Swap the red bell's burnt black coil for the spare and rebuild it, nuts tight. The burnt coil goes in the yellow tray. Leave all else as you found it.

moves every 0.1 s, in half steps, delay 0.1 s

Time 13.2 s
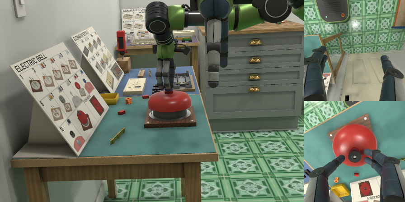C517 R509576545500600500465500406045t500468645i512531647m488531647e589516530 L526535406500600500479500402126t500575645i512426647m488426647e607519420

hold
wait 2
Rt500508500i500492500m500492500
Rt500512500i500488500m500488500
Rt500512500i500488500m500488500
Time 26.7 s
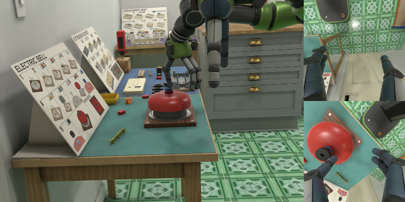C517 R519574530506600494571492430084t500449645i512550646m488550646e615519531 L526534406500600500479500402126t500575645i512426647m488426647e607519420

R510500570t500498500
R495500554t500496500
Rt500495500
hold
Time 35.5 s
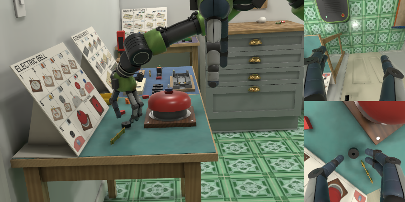C517 R473597530500600500578500437057t500462646i512536647m488536647e565506526 L526534406500600500479500402126t500575645i512426647m488426647e607519420

R538410514499506499500t500473500i500528500m500528500
R565418527499512499500t500476499i500524499m500524499
R596442539497516497500t500472493i500528493m500528493
R611462547496518496500t500473487i500527487m500527487
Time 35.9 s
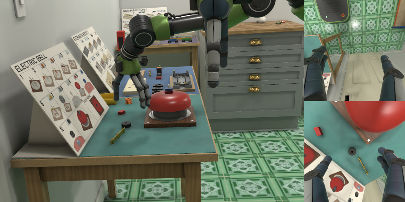C517 R479583532500600500576500434120t500431646i512567647m488568647e575511527 L526534406500600500479500402126t500575645i512426647m488426647e607519420

R621478552496520496500t500480489
R621486552496522496500i500512492m500512492
R615500549496520496500
R602516542496518496500
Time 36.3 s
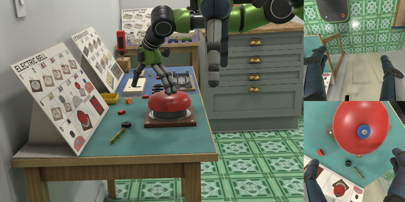C517 R498579541501600497568497426126t500408634i512591635m488591635e593517530 L526534406500600500479500402126t500575645i512426647m488426647e607519420

R574544530499512496500
R542562516500508497500
R518566508
R506554503
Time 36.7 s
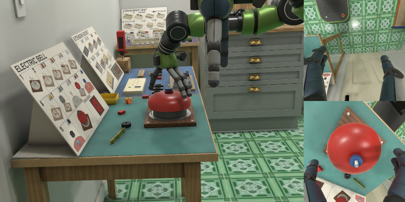C517 R509586545503600496562495422126t500407634i512592635m488592635e604519531 L526534406500600500479500402126t500575645i512426647m488426647e606519420

R501534501
hold
hold
hold
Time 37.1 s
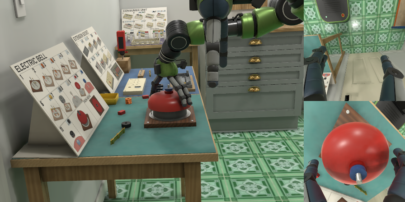C517 R509592546503600496562495422126t500407634i512592635m488592635e603519531 L526534406500600500479500402126t500575645i512426647m488426647e606519420

hold
hold
Rt500509506i500492506m500492506
Rt500513509i500488509m500488509
hold
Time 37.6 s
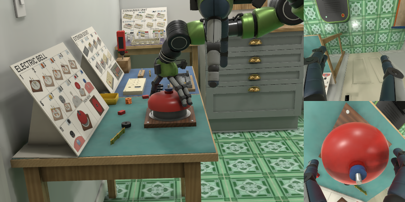C517 R509592546503600496562495422126t500408635i512591635m488591635e603519531 L526534406500600500479500402126t500575645i512426647m488426647e606519420

Rt500511507i500488508m500488508
Rt500512504i500499500m500486505
Rt500514506i500487505m500487505
Rt500532508i500473508m500475507
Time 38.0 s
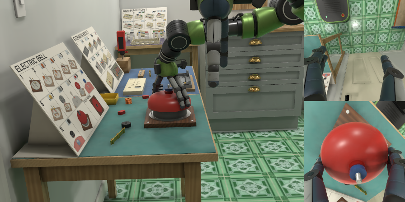C517 R509592545503600496562495422126t500419642i512583643m488581643e603519531 L526534406500600500479500402126t500575645i512426647m488426647e606519420

Rt500547508i500460510m500462509
R503496500
R503492500t500550507i500455510m500456510
R501486501
R500478500t500549507
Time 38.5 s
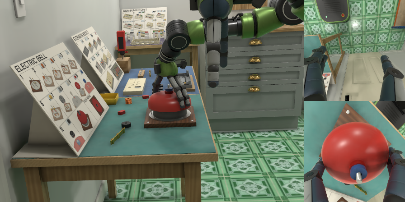C517 R509592546503600496562495422126t500423643i512582642m488581643e603519531 L526534406500600500479500402126t500575645i512426647m488426647e606519420

R500476500
R501482499
R503488500
hold
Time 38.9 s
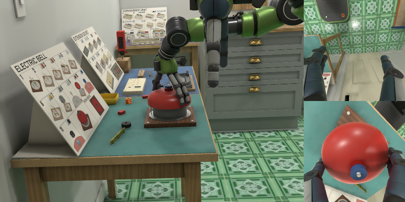C517 R509589546503600496562495422126t500423644i512582642m488581643e604519531 L526534406500600500479500402126t500575645i512426647m488426647e606519420

hold
hold
R501486499
R501472499
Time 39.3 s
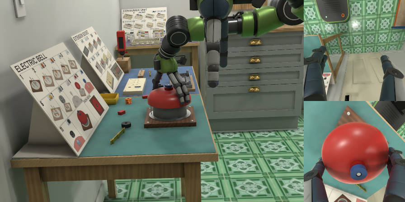C517 R509589546503600496562495422126t500423644i512582642m488581643e604519531 L526534406500600500479500402126t500575645i512426647m488426647e606519420

R501456499
R503442500
R503436500t500548507i500454510m500455510
R503430503
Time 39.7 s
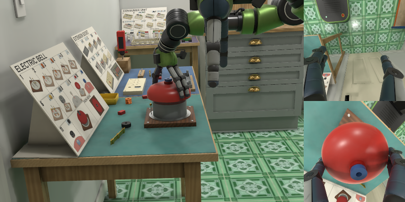C517 R509583546503600496562495422126t500423644i512582642m488581643e604519531 L526534406500600500479500402126t500575645i512426647m488426647e606519420

R505422512
R510416526
R520444557
R532482590
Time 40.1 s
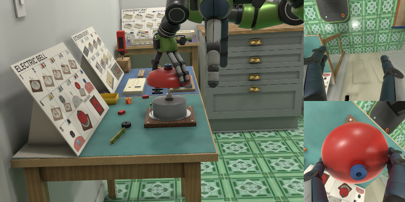C517 R509570548503600496562495422126t500423643i512582642m488581643e605519531 L526534406500600500479500402126t500575645i512426647m488426647e606519420

R539522616500498500500
R543542626
R543550626
R542554625
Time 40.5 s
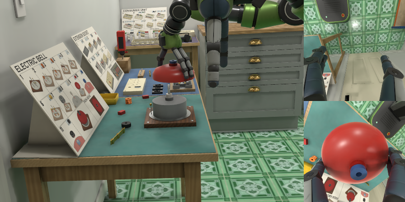C517 R515573566503600495563495422126t500423643i512581643m488581643e608519532 L526534406500600500479500402126t500575645i512426647m488426647e606519420

R540562621
R537574610
R529592585
R520606555
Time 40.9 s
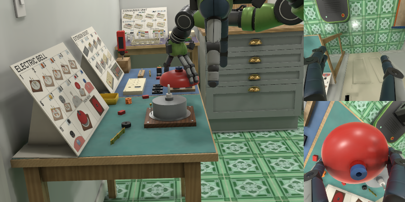C517 R521584585503600495563494422126t500423643i512581643m488581643e607519534 L526534406500600500479500402126t500575645i512426647m488426647e606519420

R510602526
R505586509t500547507i500453510
R501562501
R501542499
